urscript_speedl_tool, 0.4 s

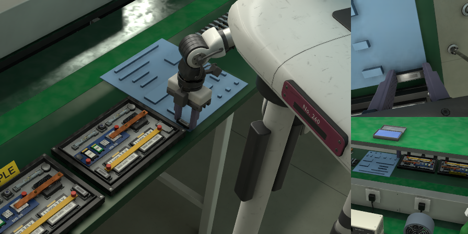R 103 1023 1134, -1 100 0, 78 1 -63, 41. Base. Camera 1040, 5 67 74, 100 -7 0

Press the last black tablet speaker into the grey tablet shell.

speedl(in_tool([0.000, 0.000, 0.002, -0.01, 0.01, 0.00]), a=5)
rq_move(137)
set_base([0.000, 0.000, 0.000])
